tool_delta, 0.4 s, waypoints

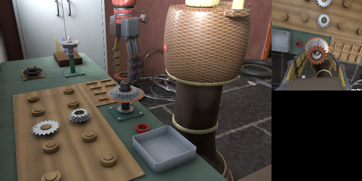R -35 268 749, 0 100 0, -64 0 77, 79. Camera 421, 0 41 91, 100 0 0

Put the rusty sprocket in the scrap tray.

R532361508500501519488
